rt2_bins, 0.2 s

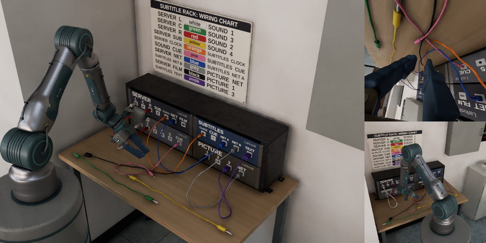R 517 -141 105, 17 -67 -72, 99 10 14, 21. Base. Camera -738 -980 1170, 76 40 -52, 46 -89 -1

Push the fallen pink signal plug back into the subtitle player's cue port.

0 125 118 125 129 129 99 196 128 128 128
